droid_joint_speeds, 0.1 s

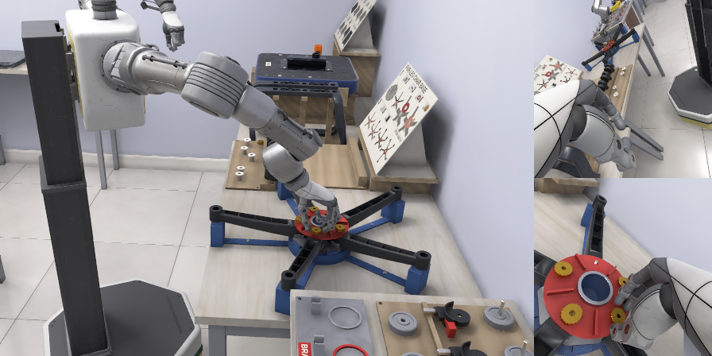R joints 59 98 -91 114 -139 36 -100, 477 -498 880, -1 -1 -100, 96 -28 0, 27, tips 15 29 134, 26 72 136, 7 73 135, -11 43 71. L joints 81 119 -91 103 145 -77 -90, 364 579 1093, 0 0 -100, -17 99 0, 4, tips 17 -36 122, 19 -66 124, 7 -47 80, -11 -43 71. Torso joints 758. Base. Camera -117 -1516 1620, 36 81 -46, 92 -38 4

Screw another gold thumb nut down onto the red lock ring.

[-0.04, -0.03, -0.03, -0.05, -0.03, -0.16, -0.12, 0.74, 0.000, 0.000, 0.000, 0.000, 0.000, 0.000, 0.000, 0.000, 0.000, 0.000, 0.000, 0.000, 0.00, 0.01, 0.00, 0.01, 0.00, 0.00, 0.00, 0.96, 0.000, 0.000, 0.000, 0.000, 0.000, 0.000, 0.000, 0.000, 0.000, 0.000, 0.000, 0.000, 0.000, 0.000, 0.000, 0.00]
